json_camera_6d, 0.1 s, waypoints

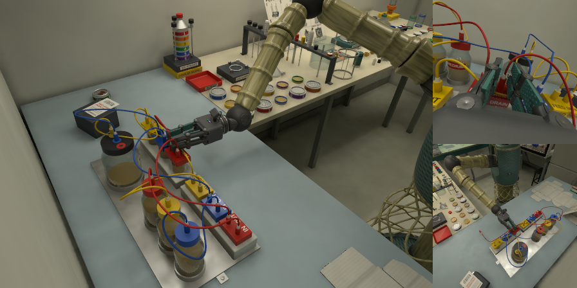R -123 -12 964, -85 31 -42, -52 -55 65, 20. Camera 737, 1 -78 -63
{"arm": {"position": [-0.123, -0.012, 0.964], "rotation": [0.031, -0.777, -0.629, -0.522, -0.549, 0.653], "gripper": 0.020}}

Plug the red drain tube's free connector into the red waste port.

{"arm": {"position": [-0.115, -0.015, 0.968], "rotation": [0.033, -0.777, -0.628, -0.523, -0.549, 0.652], "gripper": 0.020}}
